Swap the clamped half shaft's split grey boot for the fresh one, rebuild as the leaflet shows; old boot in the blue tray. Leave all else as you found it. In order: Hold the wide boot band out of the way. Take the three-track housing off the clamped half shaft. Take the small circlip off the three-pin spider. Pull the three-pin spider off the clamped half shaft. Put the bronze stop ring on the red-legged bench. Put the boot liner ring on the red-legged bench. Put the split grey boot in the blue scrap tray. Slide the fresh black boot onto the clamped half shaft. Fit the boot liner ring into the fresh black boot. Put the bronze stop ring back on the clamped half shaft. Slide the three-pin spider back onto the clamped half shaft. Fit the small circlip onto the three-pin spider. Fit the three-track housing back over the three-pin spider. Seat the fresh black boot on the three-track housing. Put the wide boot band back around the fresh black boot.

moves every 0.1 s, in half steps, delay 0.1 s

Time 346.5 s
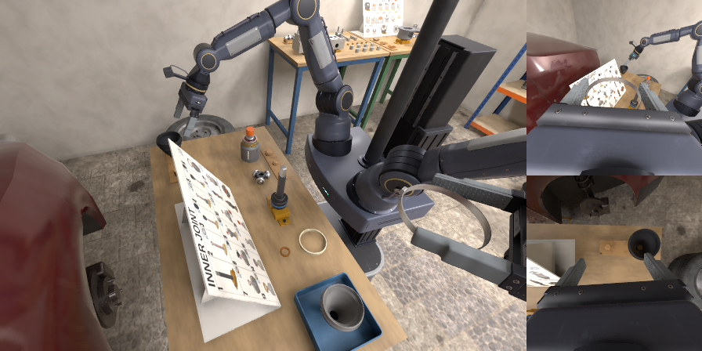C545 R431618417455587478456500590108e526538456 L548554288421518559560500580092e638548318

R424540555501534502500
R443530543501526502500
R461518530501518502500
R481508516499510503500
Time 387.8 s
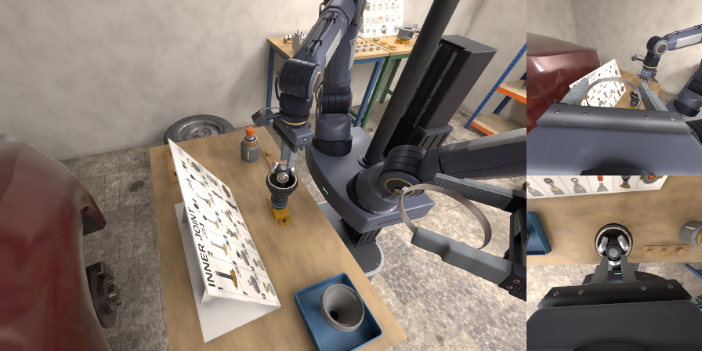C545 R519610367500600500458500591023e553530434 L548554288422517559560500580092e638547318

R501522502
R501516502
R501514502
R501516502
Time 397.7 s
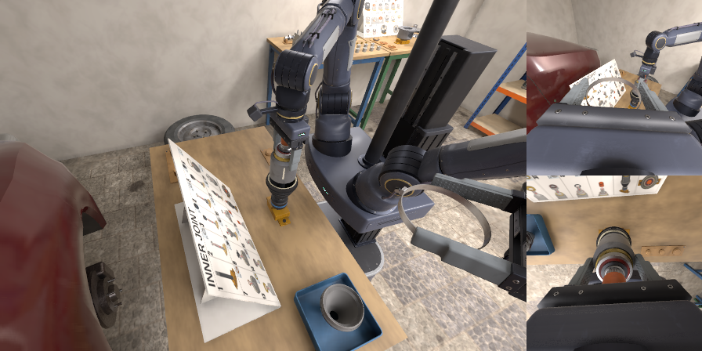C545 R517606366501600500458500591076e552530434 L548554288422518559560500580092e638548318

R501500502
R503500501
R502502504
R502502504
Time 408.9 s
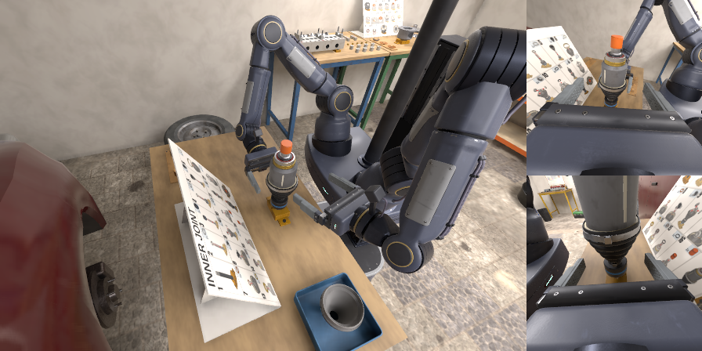C545 R514640371542526413410500456110e505556459 L533608343442517580581500559110e583531334

R473418560
R478418551
R484434536e545464520
R489456523
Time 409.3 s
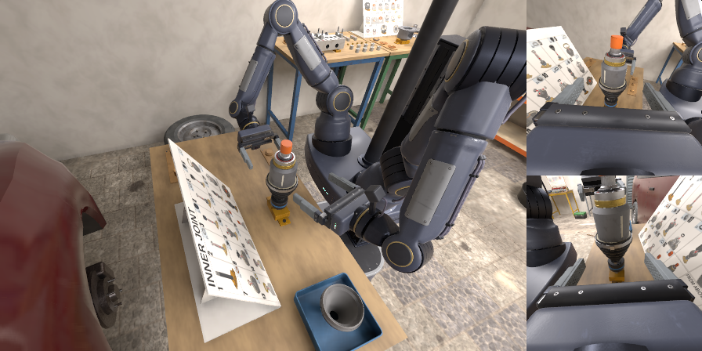C545 R507625386542526413410500457110e516546468 L533608343442517580581500559110e583531334

R496478511
hold
hold
hold
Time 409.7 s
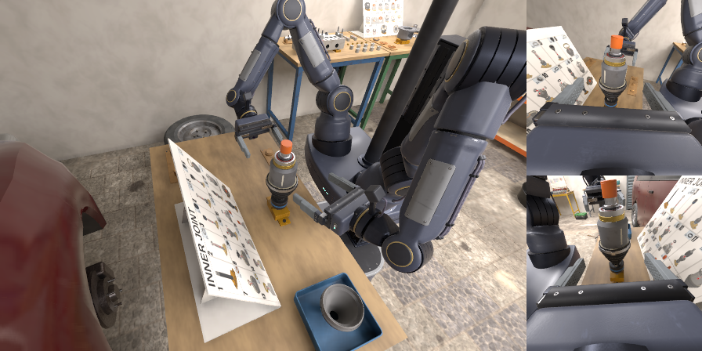C545 R505619389542526413410500456110e520543470 L533608343442517580581500559110e583531334

hold
hold
R502498499
hold
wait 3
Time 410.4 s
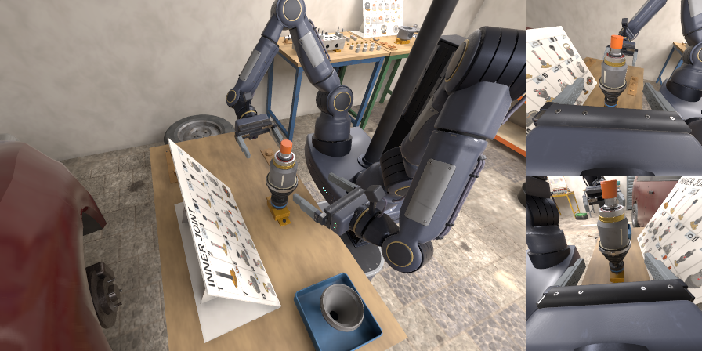C545 R506619389542526413410500456110e520543470 L533608343442517580581500559110e583531334

hold
hold
hold
hold
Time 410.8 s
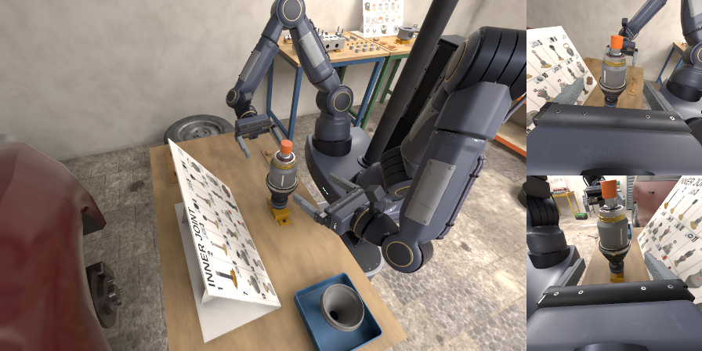C545 R505619389542526413410500456110e520543470 L533608343442517580581500559110e583531334

hold
hold
hold
hold
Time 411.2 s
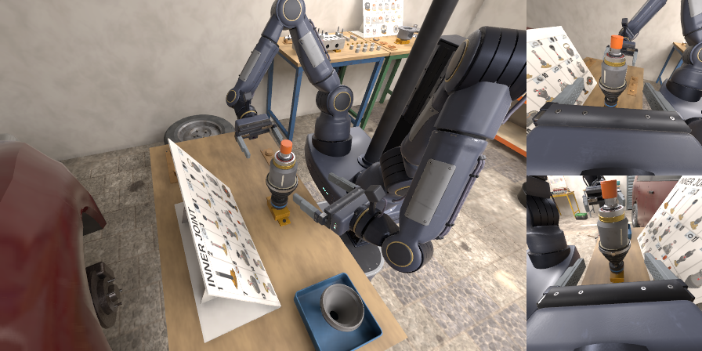C545 R505619389542526413410500456110e520543470 L533608343442517580581500559110e583531334

done
